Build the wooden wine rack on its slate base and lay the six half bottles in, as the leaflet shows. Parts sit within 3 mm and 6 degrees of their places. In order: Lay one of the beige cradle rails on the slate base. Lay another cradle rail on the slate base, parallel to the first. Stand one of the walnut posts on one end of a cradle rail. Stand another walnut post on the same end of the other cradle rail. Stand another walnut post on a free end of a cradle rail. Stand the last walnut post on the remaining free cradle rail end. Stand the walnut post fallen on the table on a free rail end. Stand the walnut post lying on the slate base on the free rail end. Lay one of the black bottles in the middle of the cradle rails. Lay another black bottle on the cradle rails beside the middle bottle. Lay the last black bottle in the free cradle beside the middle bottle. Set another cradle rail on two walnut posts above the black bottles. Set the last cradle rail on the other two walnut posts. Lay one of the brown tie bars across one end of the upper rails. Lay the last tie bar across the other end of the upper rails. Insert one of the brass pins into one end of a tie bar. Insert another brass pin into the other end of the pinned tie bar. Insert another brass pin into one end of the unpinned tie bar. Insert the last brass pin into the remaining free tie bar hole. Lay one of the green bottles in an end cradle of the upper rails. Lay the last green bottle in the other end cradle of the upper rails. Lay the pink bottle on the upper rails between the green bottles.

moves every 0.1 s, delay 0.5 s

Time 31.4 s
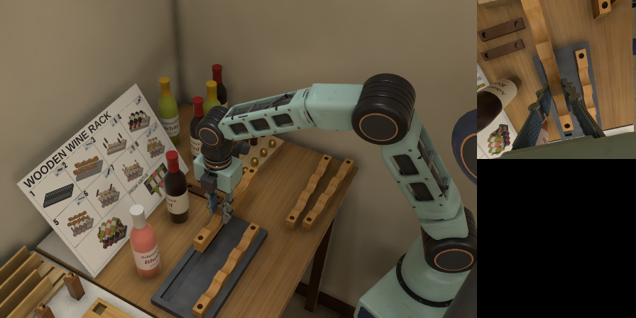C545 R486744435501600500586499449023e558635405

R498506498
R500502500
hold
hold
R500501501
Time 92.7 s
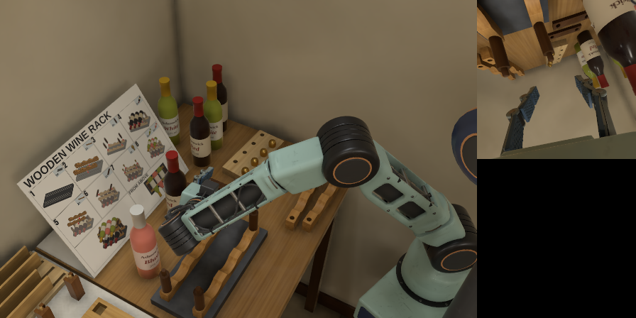C545 R493725456522540589405489528080e548642396

R492508528500488496500
R496506519500493498500
R498504510
R499502504500499500500
hold
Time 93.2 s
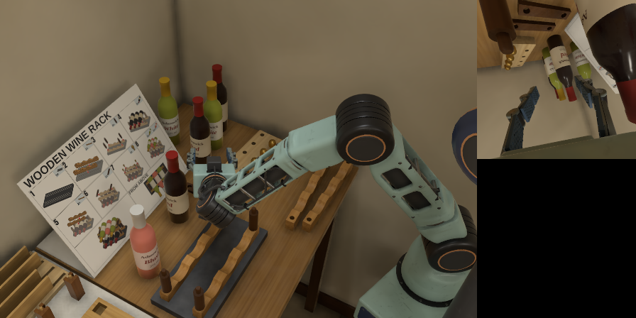C545 R484728479486537592401497487080e553638403

R501500500
hold
R500502502
R498506506
R497513514499500500500
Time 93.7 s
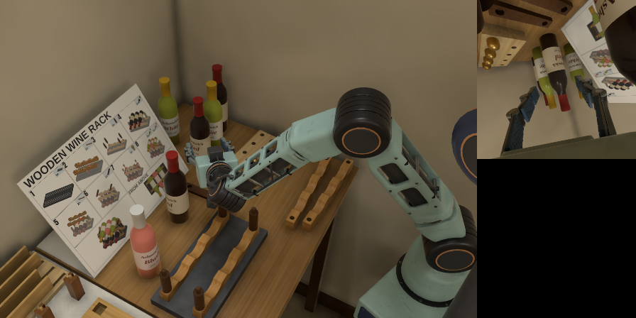C545 R482730486479537590403499477080e553639405

R495521523
R493526530
R492529535500499499500
R493525534
R494517529
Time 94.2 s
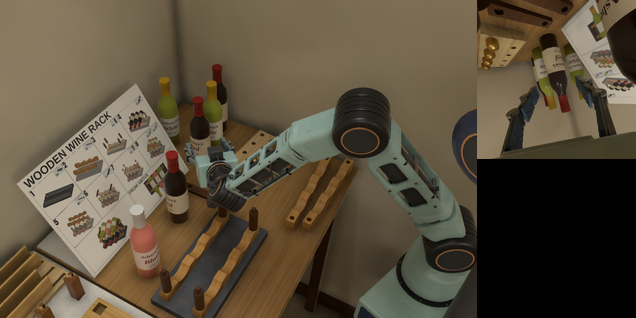C545 R481732487479538590403499477080e551641407

R495508520
R497504512
R498503507
hold
hold
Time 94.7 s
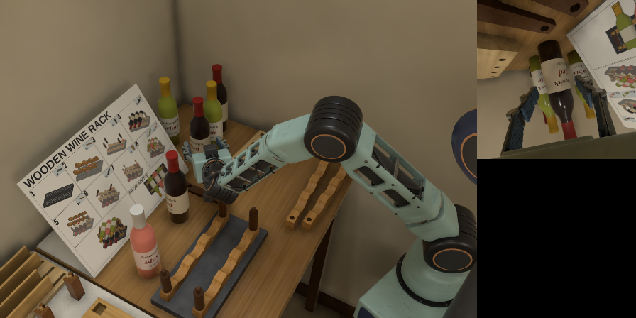C545 R478746505479539590403500477080e542652415

hold
hold
R500500500500500500466
hold
hold
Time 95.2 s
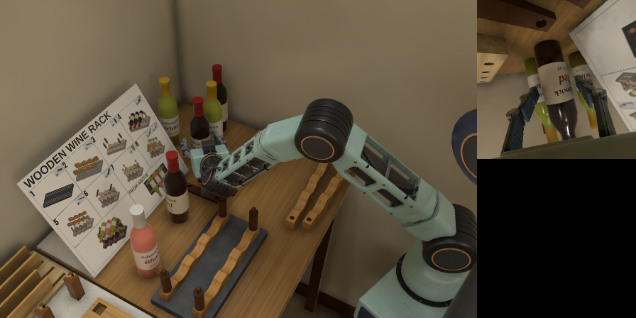C545 R476747510479539590403500477080e541654417

hold
hold
hold
R500497500
R500493500
R500484500
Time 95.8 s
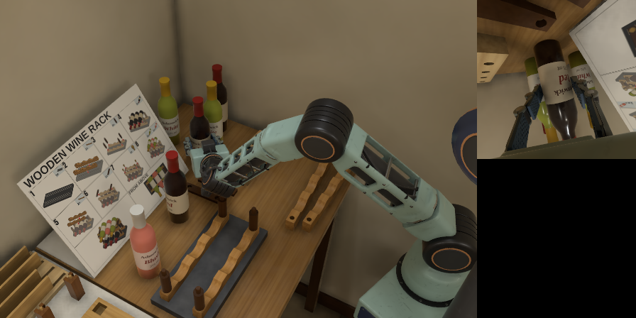C545 R476747510479539590403500477057e541654417

R501471500
R501465499
R501463499
R500471500
R500480500
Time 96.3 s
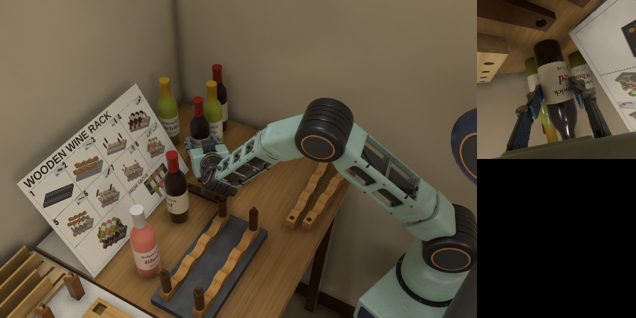C545 R476746509479539589403500477057e542652417

R500488500
hold
hold
hold
R501493498500501502500
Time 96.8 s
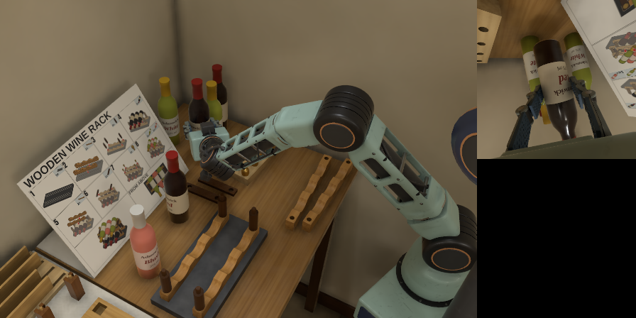C545 R476730510479539589403500477057e549644415

R502487496498502504500
R504480489496504508500
R508477481494506511500
R512479471491508515500
R516484463489509518500
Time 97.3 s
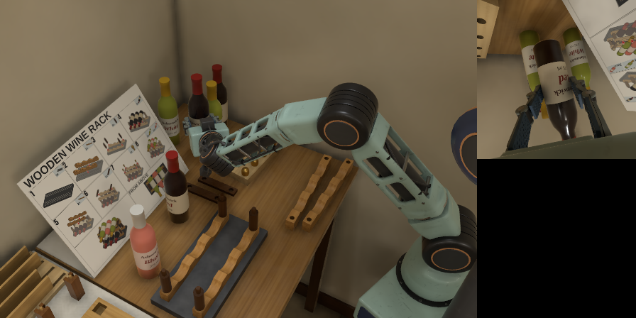C545 R476729510479539590403500477057e550643415

R517491460488511519500
R516496459487512519500
R514499461487513519500
R515500463487514519500
R514501463487514519500
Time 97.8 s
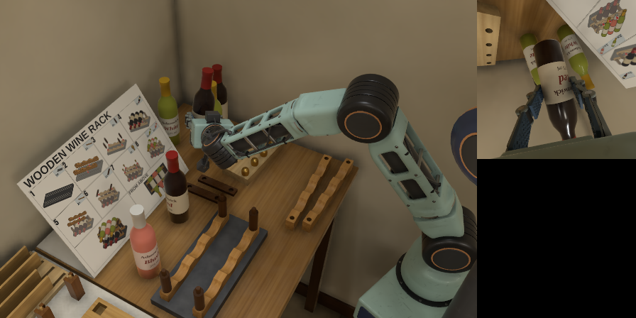C545 R480719499479546586403478489057e562633410

R512501463487514518500
R511502462486515518500
R510501463486515517500
R508501464487515517500
R506502463486516517500
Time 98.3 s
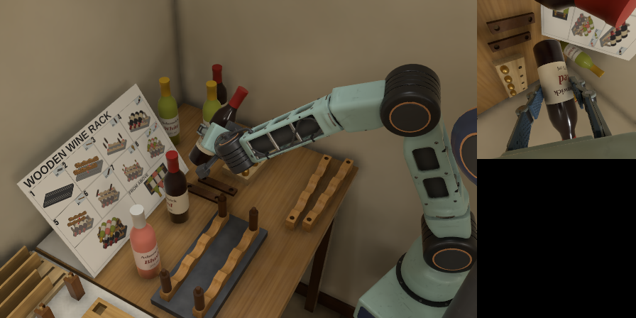C545 R490718477480561577421443524057e575626405

R504502462486517516500
R502501462486517515500
R500501462486517514500
R498501461486517514500
R494502460486518514500
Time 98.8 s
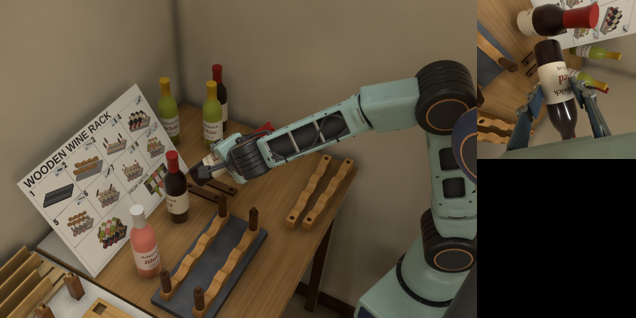C545 R495719459479572566451433556057e585622401

R492504461486518513500
R492510462485518512500
R492517463485518512500
R492526469486518511500
R494533476487518510500
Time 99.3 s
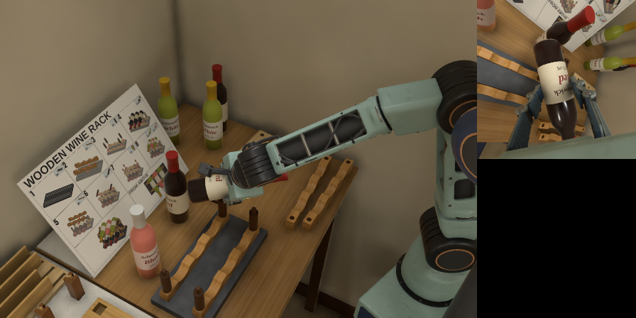C545 R495720438477582553492444583057e589621399

R497535484488515508500
R499532492491512506500
R500522497494508504500
R500513498496504502500
R501504499
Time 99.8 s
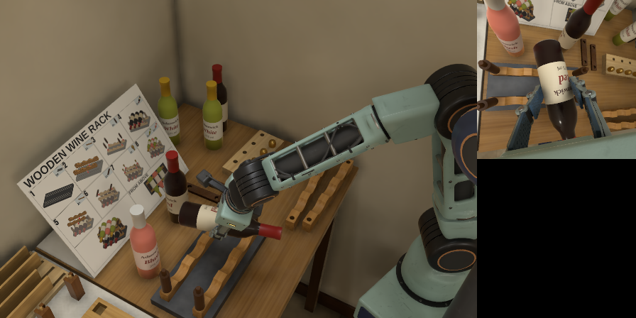C545 R491732419474589537536474589057e583623397

hold
hold
hold
hold
R501501500500500500500
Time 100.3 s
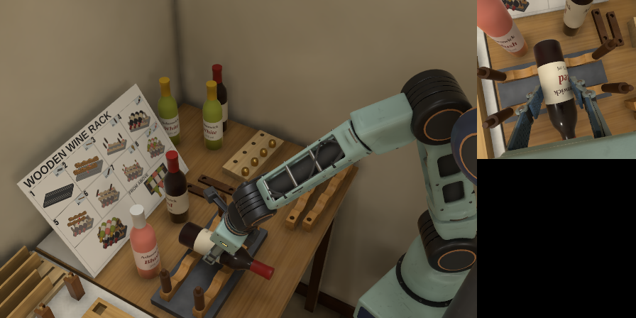C545 R490744416473592530549486586057e578625398

R501505500
R501507500500500499500
R500507499
R500507499
R501507499
R501505500
R500503500
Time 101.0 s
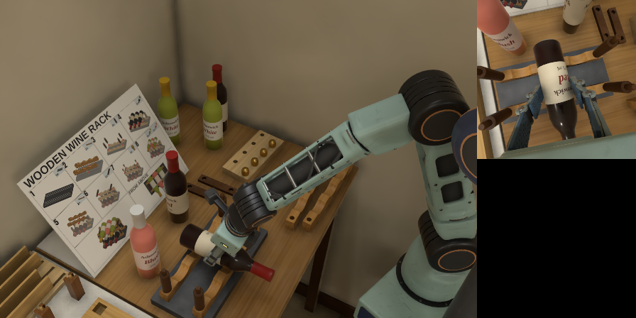C545 R490746416473592530549486586057e576625398

R500501499
R501500499
hold
hold
R500498500
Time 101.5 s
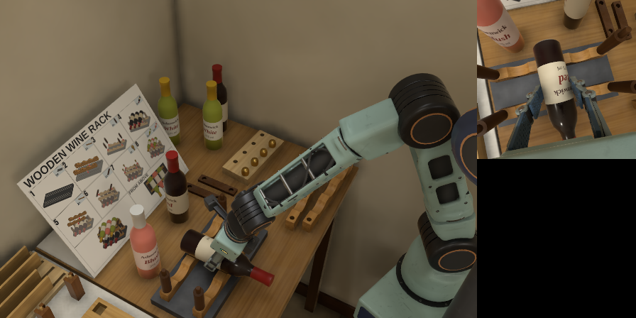C545 R490751416474592530549486586057e573627398

hold
hold
hold
R500500500500500500512
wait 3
R501499500
R501494499
R502488499
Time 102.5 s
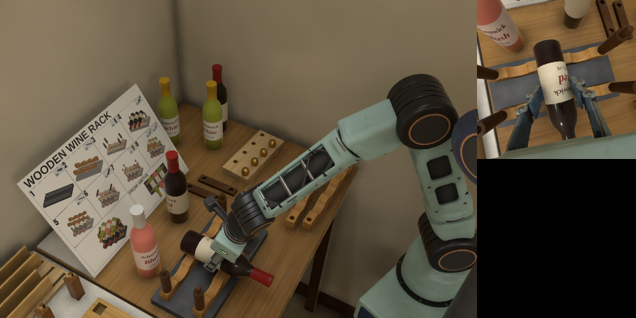C545 R490751416474592530549486586062e573627398

R502482499
R501477499499503499500
R501471499498508498500
R502468499496513496500
R503462499494519493500
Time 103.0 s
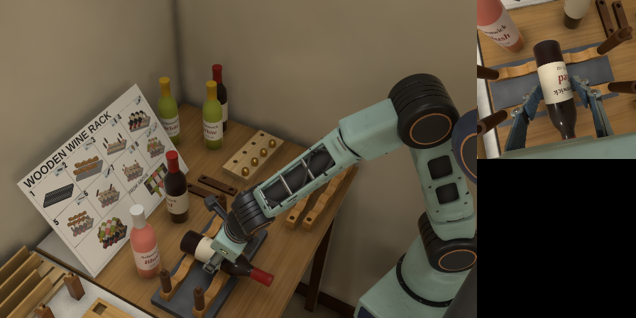C545 R490749416474592530549486586069e575626398

R504459500492522492500
R504460501491523492500
R505462504490523491500
R506464507489523491500
R507469512488523492500
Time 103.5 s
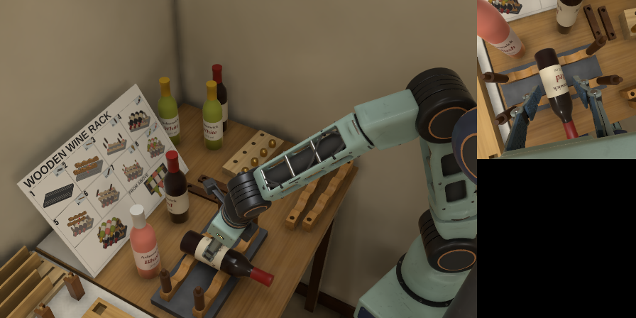C545 R491734415482594529561487578069e580624398

R509479518487522493500
R510492525486522493500
R509506528485522494500
R507515529483521495500
R505518528482520496500
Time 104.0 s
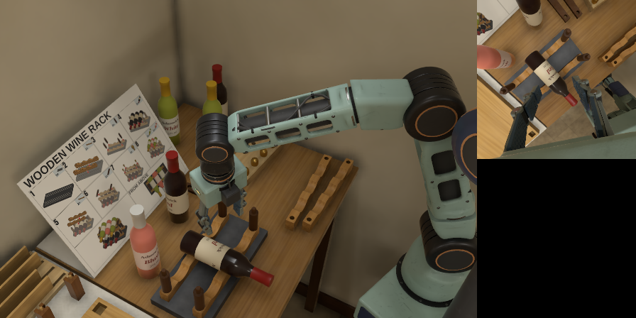C545 R494712417507599513587487548069e575626402

R501518529481520497500
R497518529481520498500
R494517530480519500500
R492516529480518502500
R490515529480518504500
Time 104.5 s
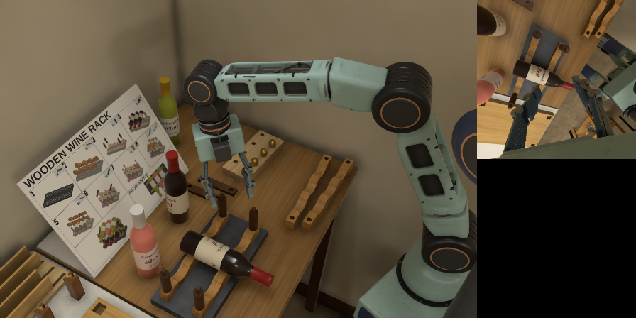C545 R498712431517596478598486514069e566632415

R487515529480518506500
R485514529480517507500
R482514530480516509500
R481515531480515511500
R481517531481515512500
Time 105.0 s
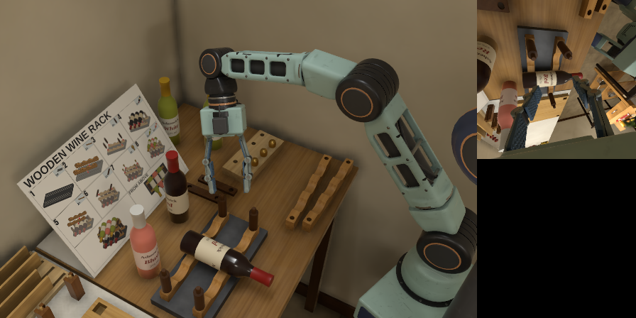C545 R495721447503580440597484484069e559645437

R481519531482515514500
R480524531483514515500
R482528528486513515500
R486530520489511514500
R491526512492508511500
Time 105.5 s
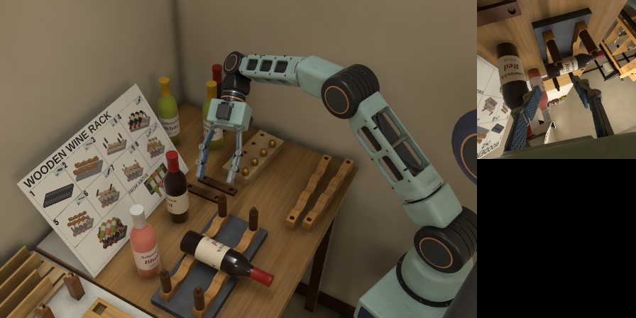C545 R486729463471550418591488460069e560666460

R495520506495506507500
R498513502498504504500
hold
R499502499
hold
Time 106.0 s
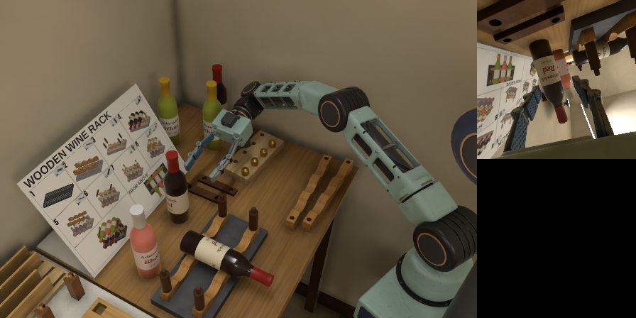C545 R478742478444516419582497443069e564692473

hold
R496500495500500500511
R492500489
R484500481
R479500475
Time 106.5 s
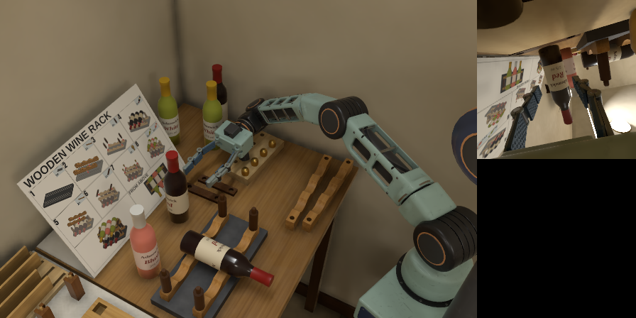C545 R477747479439510421579499439069e565694474

R479501473
R483502478
R488502485
R493501491
R497501495
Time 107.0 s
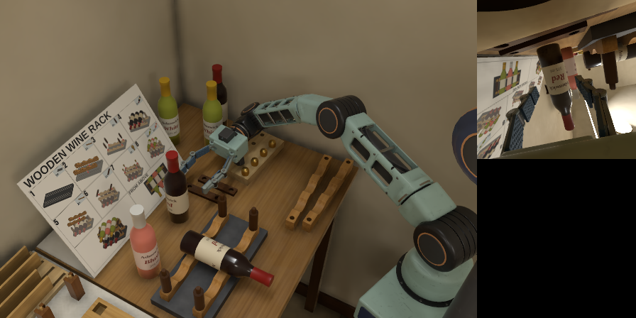C545 R469747469439510421579499439080e562691472

R499500499
hold
hold
R500500500500500500466
hold
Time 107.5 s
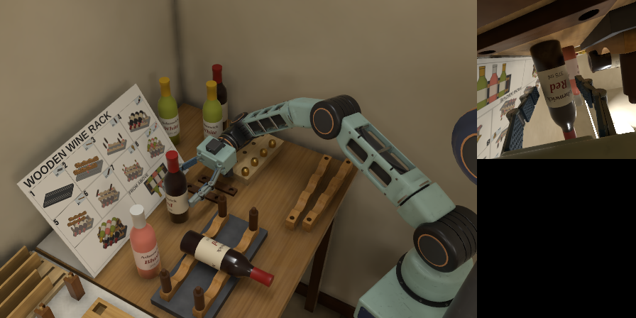C545 R464748463439510421579499439080e559689469

hold
hold
hold
hold
R500499500
